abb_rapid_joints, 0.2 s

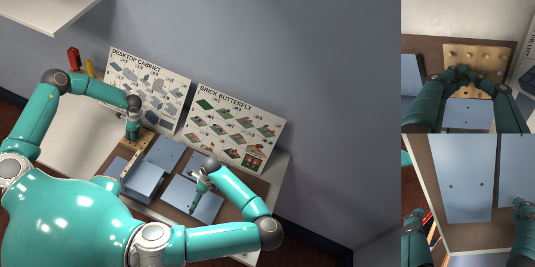R joints 80 82 -75 125 -92 76 -115, 378 -274 98, 1 1 -100, 100 -7 0, 126, tips 0 -87 138, 12 86 139, -12 86 139. L joints 111 42 -116 85 -69 56 56, 515 123 60, 0 1 -100, 100 2 0, 0, tips 0 9 145, 12 -8 147, -12 -4 144. Torso joints 470. Base. Camera -193 -351 1284, 58 14 -80, 41 -90 13
T_ROB_R: MoveAbsJ [79.5,82.2,-75.3,124.5,-92.2,75.7,-115.4], vmax, fine, tool0;
T_ROB_R: g_MoveTo 126.1;
T_ROB_R: Set_thumb [0.0,-87.4,138.0];
T_ROB_R: Set_index [11.5,85.7,139.1];
T_ROB_R: Set_middle [-11.5,85.5,139.3];
T_ROB_L: MoveAbsJ [111.2,42.0,-115.6,85.3,-68.6,55.9,56.2], vmax, fine, tool0;
T_ROB_L: g_MoveTo 0.0;
T_ROB_L: Set_thumb [0.0,8.6,144.6];
T_ROB_L: Set_index [11.5,-8.4,146.9];
T_ROB_L: Set_middle [-11.5,-3.6,144.4];
Set_torso [469.7];
Set_base [0.0,0.0,0.0];

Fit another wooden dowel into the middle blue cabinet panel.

T_ROB_R: g_MoveTo 125.9;
T_ROB_R: Set_thumb [0.0,-87.3,138.1];
T_ROB_R: Set_index [11.5,86.0,138.9];
T_ROB_R: Set_middle [-11.5,85.9,139.1];
T_ROB_L: MoveAbsJ [111.3,42.1,-115.6,85.4,-68.5,56.0,56.2], vmax, fine, tool0;
T_ROB_L: Set_thumb [0.0,4.0,142.4];
T_ROB_L: Set_index [11.5,-2.3,144.6];
T_ROB_L: Set_middle [-11.5,-3.9,144.2];
Set_base [0.1,0.0,0.0];
